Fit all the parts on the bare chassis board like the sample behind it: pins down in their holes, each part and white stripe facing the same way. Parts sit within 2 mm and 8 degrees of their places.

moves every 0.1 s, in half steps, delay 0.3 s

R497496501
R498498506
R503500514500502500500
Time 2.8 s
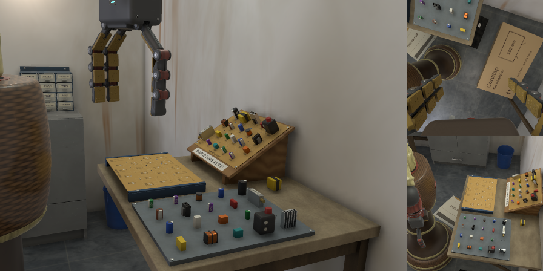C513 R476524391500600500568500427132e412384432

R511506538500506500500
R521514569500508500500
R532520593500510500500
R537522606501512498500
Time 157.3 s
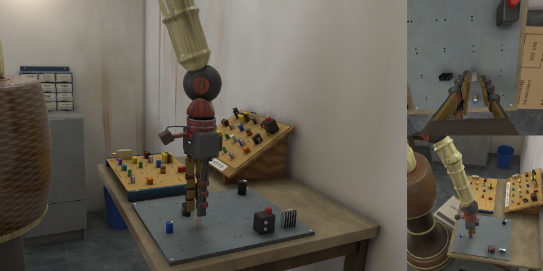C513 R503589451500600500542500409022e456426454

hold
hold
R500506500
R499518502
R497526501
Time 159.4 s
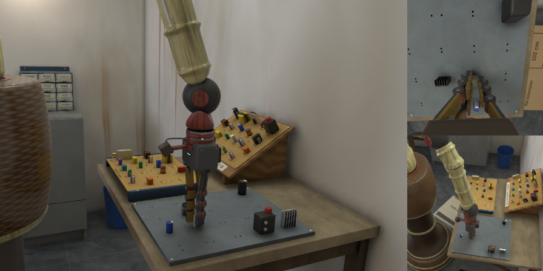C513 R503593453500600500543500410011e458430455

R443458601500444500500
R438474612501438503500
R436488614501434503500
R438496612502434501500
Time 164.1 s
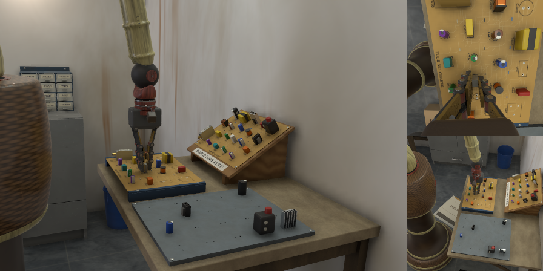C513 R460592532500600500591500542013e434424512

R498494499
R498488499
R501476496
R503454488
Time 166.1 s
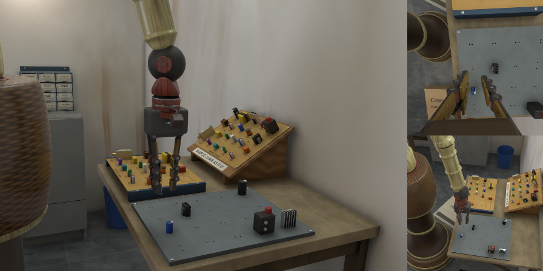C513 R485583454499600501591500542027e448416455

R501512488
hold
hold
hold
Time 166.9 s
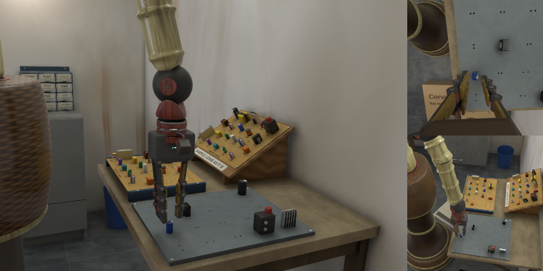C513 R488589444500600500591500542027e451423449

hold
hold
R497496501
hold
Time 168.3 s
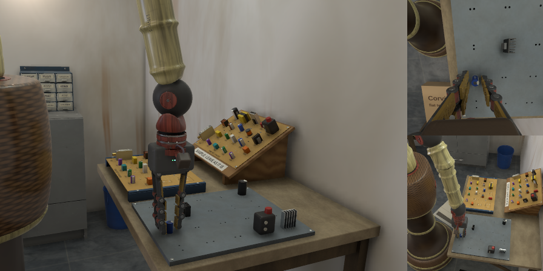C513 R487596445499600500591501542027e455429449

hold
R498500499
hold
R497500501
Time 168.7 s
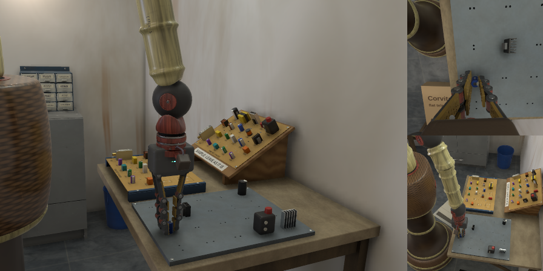C513 R487597445499600500591501542015e455429449

hold
hold
R497492501
R496482502
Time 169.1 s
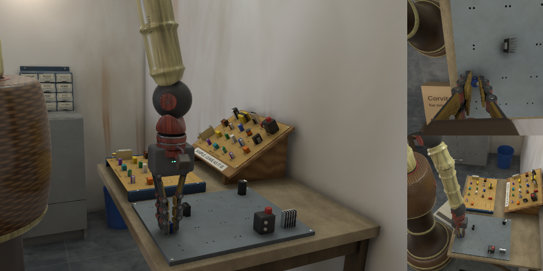C513 R487597445499600500591501542014e455429449

R494462508501504498500
R490444522501514498500
R482436553500532500500
R474438583499548502500
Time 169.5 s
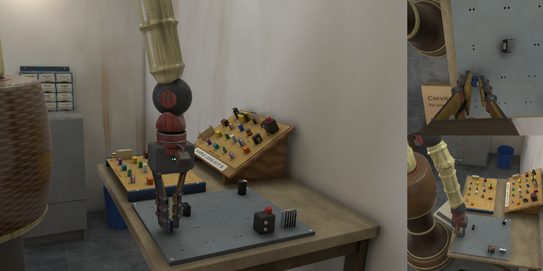C513 R487594445500600500591500541014e453426449

R469454604500560500500
R465470614502568501500
R463486617502572501500
R466494617503572499500
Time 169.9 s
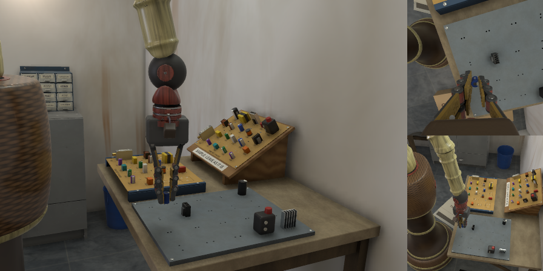C513 R483581461501600499600499509014e446415461

R463498617503572499500
R461500616504572501500
R461504616504572501500
R463510617503570499500
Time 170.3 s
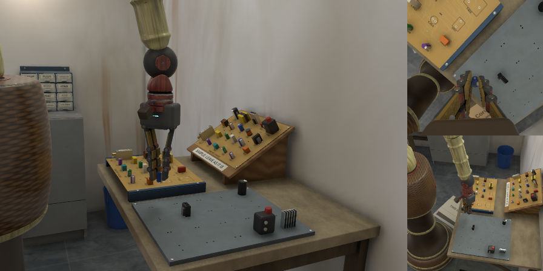C513 R476580487501600499590499457014e442412479

R466520609502566501500
R468532596503558502500
R479536565504540501500
R488532533503522499500
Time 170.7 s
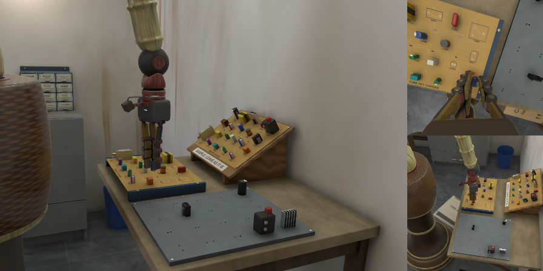C513 R468582511501600499557498418014e437415496

R494520508
R497510501
hold
R500498500500500500500
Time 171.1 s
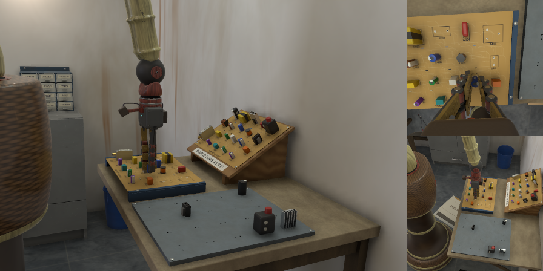C513 R465589521500600499540499408014e438421503

hold
hold
hold
hold
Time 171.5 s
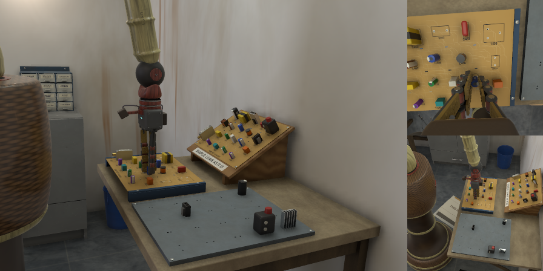C513 R465590521500600500540500408014e438422504

R499498497
R501498496
hold
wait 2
R498498499
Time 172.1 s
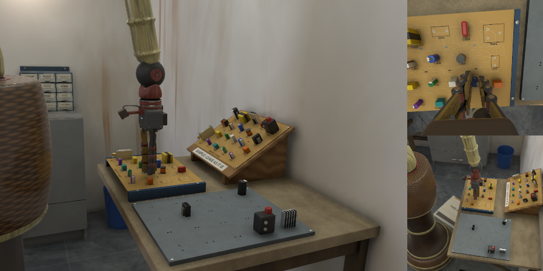C513 R466590521500600500540500408014e438422503

R498502499
R497504501
R497502501
R496500499
R496498495
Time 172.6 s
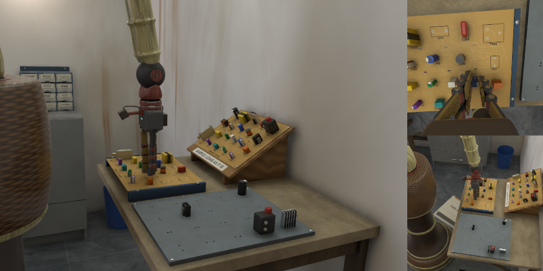C513 R466591521500600500540500408014e439422504

hold
R501498496
hold
R502498501
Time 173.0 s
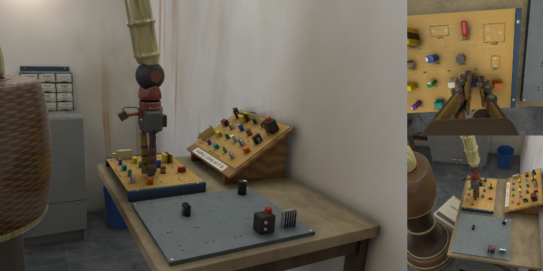C513 R465591521501600500540500408014e438423504

R501502503
R498506499
R497506498
hold
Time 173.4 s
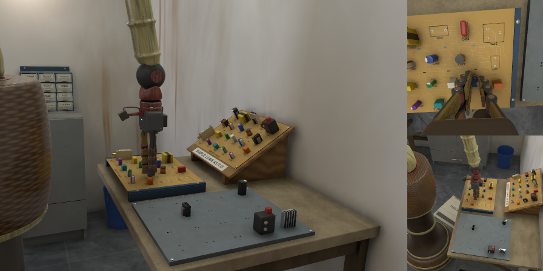C513 R466591521500600500540500408014e439423504

hold
R497500498500500500511
hold
hold
hold
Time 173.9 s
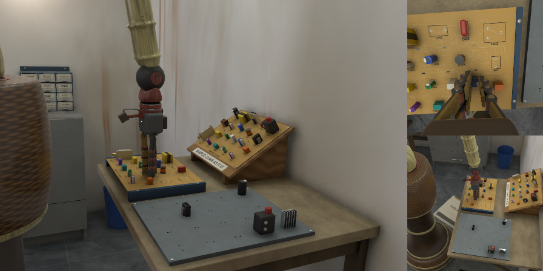C513 R466592521500600500540500408014e439424504

hold
hold
R501494498
R501490498
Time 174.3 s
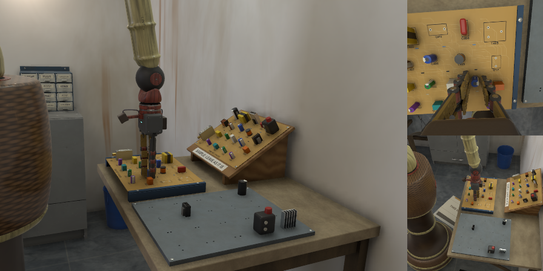C513 R465593521500600500540500408025e439424504

R498482499
R498470499
R499462497500500500512
R505464489
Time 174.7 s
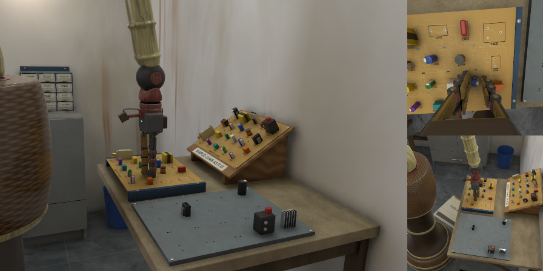C513 R466591521500600500540500408025e439423504

R512472474
R528484447
R546494420
R556498401
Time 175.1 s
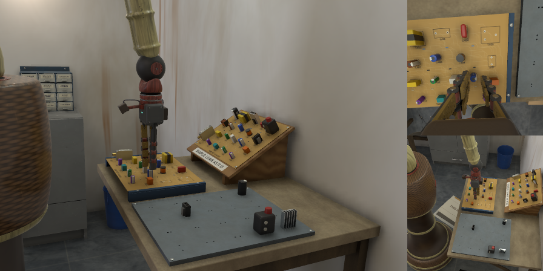C513 R467585518500600500540500408026e437417500

R561498394500498500500
R563498391
R560500391
R557506392498498499500
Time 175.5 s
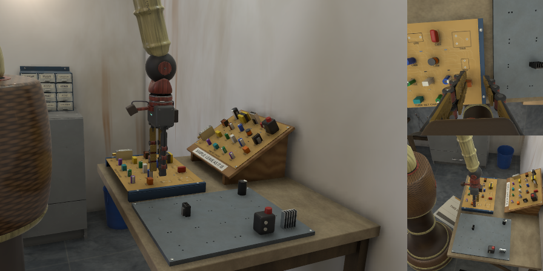C513 R478584499500600501540501409037e444417486

R556512398
R544516419
R531514442
R515508469
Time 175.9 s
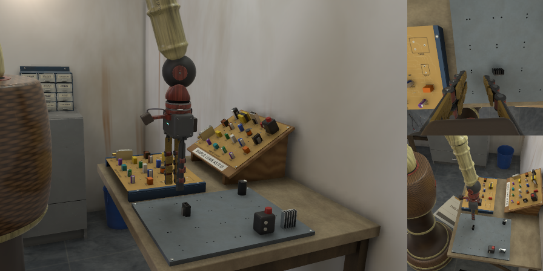C513 R491586476499600501541502409037e451421470

R504502491
hold
hold
hold
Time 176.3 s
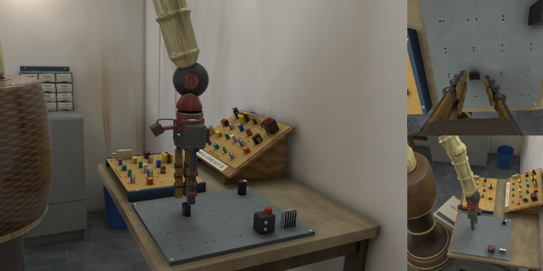C513 R496588468500600501541501409037e454424465

R498500499
R498508499
R497516501
R497522501
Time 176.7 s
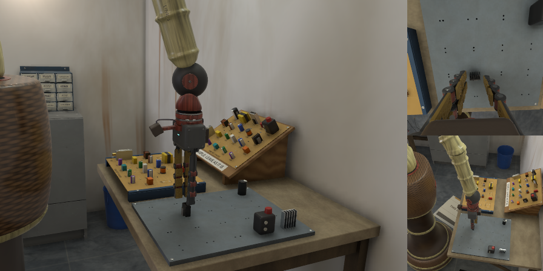C513 R496589468500600500541500409037e454424465

R497526501500498500478
R497520501
R497510501
R497502501
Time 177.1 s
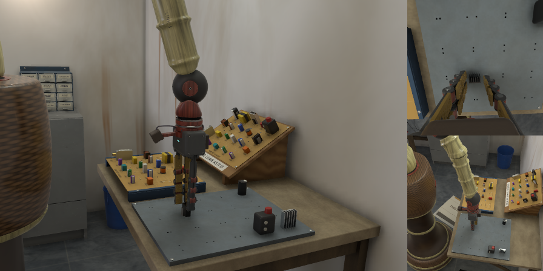C513 R496594468500600500542500409037e456428465

R497500501
hold
R497500501
hold
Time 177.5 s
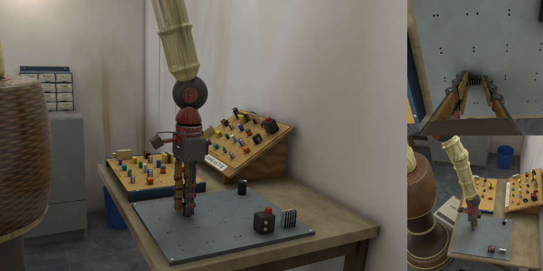C513 R496596468500600500542500409026e457430465

hold
R497502501
hold
hold
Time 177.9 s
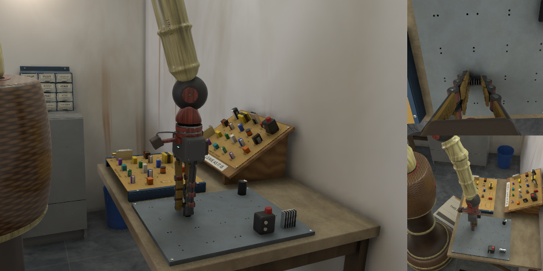C513 R496596468500600500542500409025e457430465

R497494501
R497486501
R496468507498494499500
R489452517498482499500
R480454542500458500500
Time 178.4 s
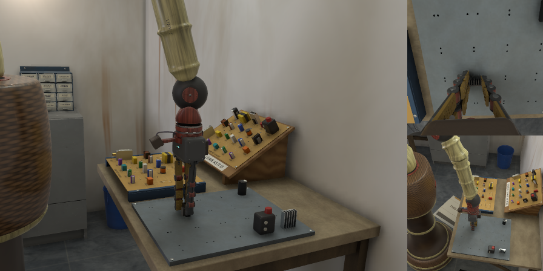C513 R496595468500600500542500409025e457429465

R473466566502436501500
R466482583500420500500
R464492591500410500500
R461498594502408501500
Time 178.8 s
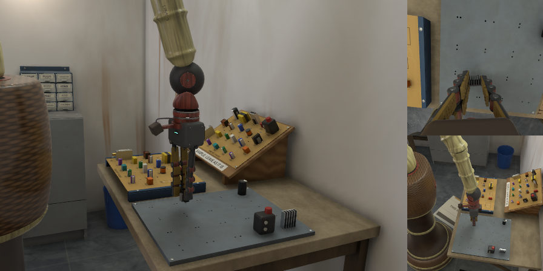C513 R492587477500600500567500425025e452422471

R463498593502408501500
R462500590502408501500
R462504586502412501500
R469508573502428501500
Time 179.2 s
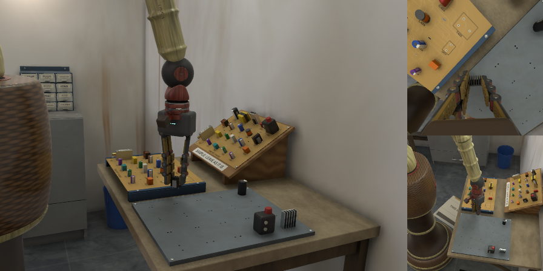C513 R485587497500600499599500484025e448421485

R477510552503448499500
R487506527503472499500
R494502508500490500500
hold
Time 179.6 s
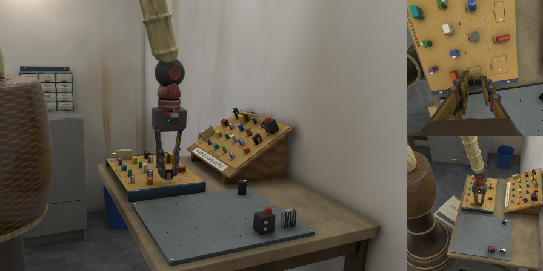C513 R479589513500600500593500538025e444422496

hold
hold
hold
R497498501
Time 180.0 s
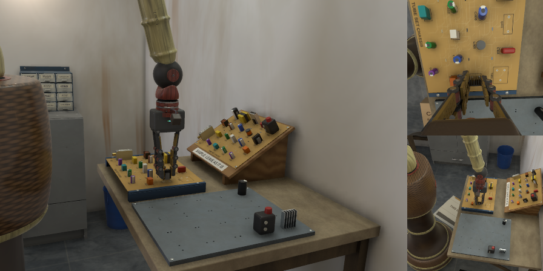C513 R478589514500600500591500542025e444423497

R499500502
R499502502
R496502502
hold
R495500497
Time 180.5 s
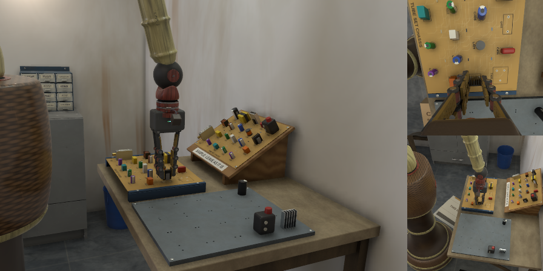C513 R478590514500600500591500542025e445424497

hold
R499500494
R502500497
R502498501
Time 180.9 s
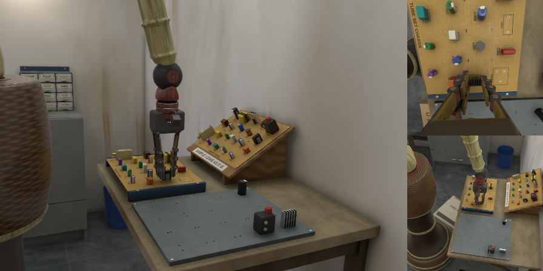C513 R478590514500600500591500542025e445424498

R499500502
R497504501501500498500
R498506499
hold
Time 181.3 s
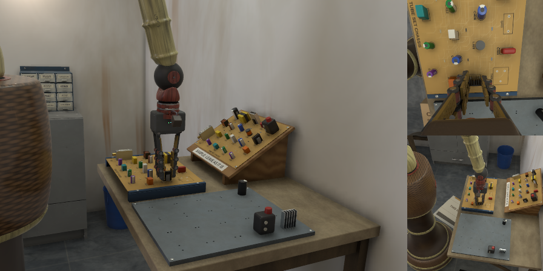C513 R478591514499600499591501542025e445424498

R498500499
hold
hold
R498498499
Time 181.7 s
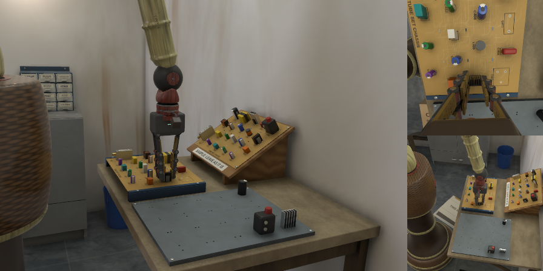C513 R478592514500600500591500542025e445425498

hold
hold
hold
R498496499
hold
hold
hold
R498498499500500500510
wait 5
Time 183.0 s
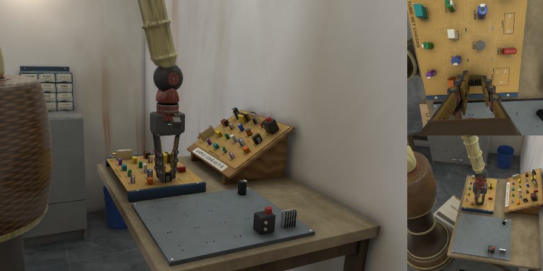C513 R478592514500600500591500542025e445425498

hold
R498490499
R498482499
R502462494500504500500
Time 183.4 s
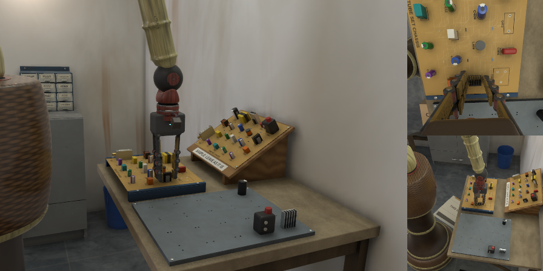C513 R478592514500600500591500542035e445425498

R509442487500508500510
R534426467501524498500
R556424441500540500500
R578430422500554500500
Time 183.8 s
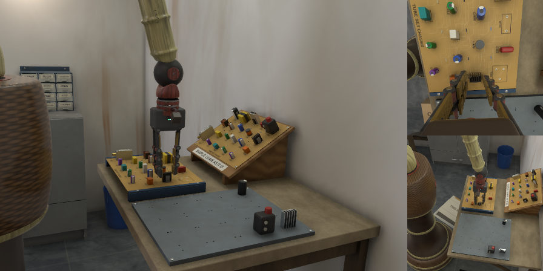C513 R480585513500600500592500539035e443419495

R587440412499562502500
R592460408499564502500
R591482407498564499500
R588496407498564499500
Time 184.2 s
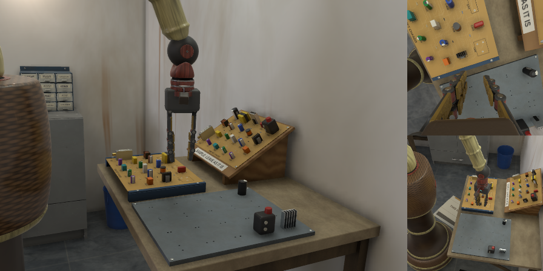C513 R494570498500600501600500503044e444411482

R587498409498564499500
R585504408498564499500
R588512407498566499500
R587526409498564499500
